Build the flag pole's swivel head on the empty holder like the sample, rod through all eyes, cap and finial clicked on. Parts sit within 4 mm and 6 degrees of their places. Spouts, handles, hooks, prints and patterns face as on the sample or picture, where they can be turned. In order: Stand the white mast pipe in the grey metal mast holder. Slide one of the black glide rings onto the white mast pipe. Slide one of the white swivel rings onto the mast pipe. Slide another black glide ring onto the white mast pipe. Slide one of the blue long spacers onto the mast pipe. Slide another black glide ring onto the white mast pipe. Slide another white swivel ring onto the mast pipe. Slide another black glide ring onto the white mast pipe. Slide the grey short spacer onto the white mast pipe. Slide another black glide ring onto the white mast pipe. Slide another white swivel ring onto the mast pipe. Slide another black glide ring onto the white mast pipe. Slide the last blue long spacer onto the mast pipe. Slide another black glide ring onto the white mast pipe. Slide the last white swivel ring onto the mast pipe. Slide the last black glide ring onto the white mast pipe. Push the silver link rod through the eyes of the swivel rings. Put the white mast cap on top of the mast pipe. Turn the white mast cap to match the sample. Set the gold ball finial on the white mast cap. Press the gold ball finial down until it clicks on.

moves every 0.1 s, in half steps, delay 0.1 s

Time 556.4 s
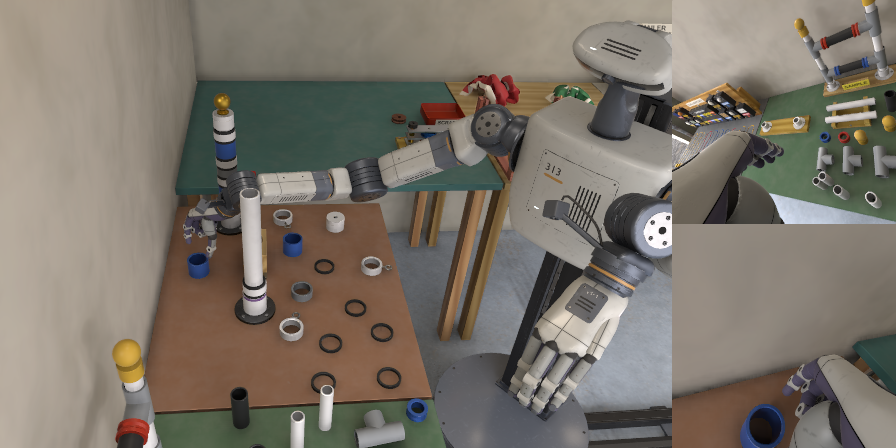C537 R427735527483597482425499566040t515509624i515585625m506544574r490540566l479539560e529700556 L575650371500600500574500567096t515512623i521394624m504394625r487393622l472396602e664643372

hold
hold
R497512496502500500500
R497524494t500501500
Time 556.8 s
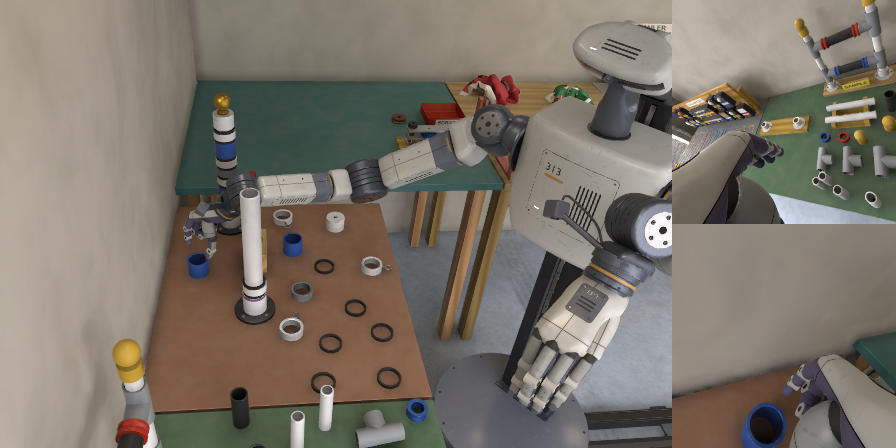C537 R427736527483597482425499566040t515509624i515585625m506544574r490540566l479539560e529700555 L575650371500600500574500567096t515512623i521394624m504394625r487393622l472396602e664643372

R497534494t500506500i500495500m500500499r500500499l500500499
R498536498t500503500i500497500m501500500r499500500
R500532500t500504500i500496500m500500499r500500499
R500524500t500499500i500501500m500500501r500500501
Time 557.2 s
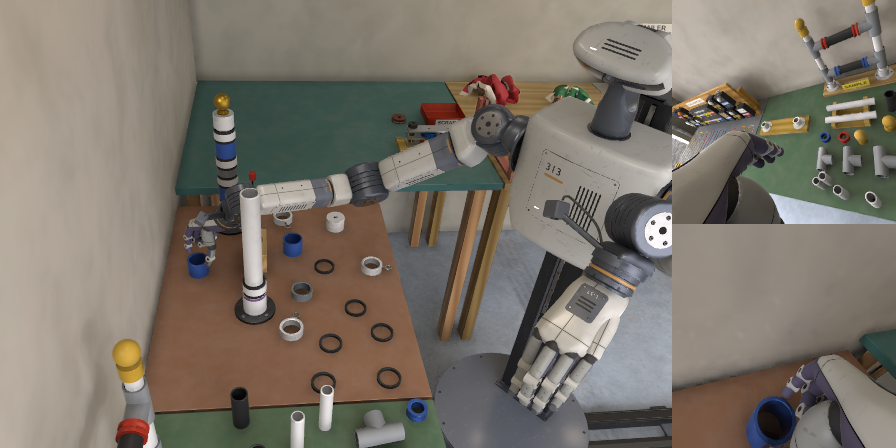C537 R426742527483597483425499566035t515513624i515581625m507544574r490540566l479539559e530701553 L575650371500600500574500567096t515512623i521394624m504394625r487393622l472396602e664643372

Ri500501500
Rl500500501
R500500500
Rt500505500i500495500
hold
Rt500505500i500495500r500500499
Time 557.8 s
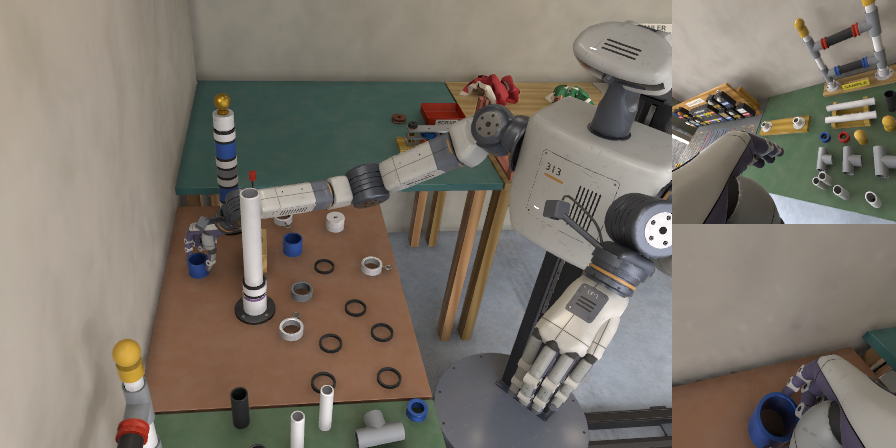C537 R426744527483597483425499566033t515514624i515580625m506544575r490540567l479539560e530702553 L575650371500600500574500567096t515512623i521394624m504394625r487393622l472396602e664643372

Rt500499500i500499500
Rt500504500i500495500m500500499l500500499
Rt501509499i501491499m500500497r500500497l501500497
hold
Rt501510499i501491499m500500497r500500497l501501497
Rt500510499m500500497r500500497l501500497
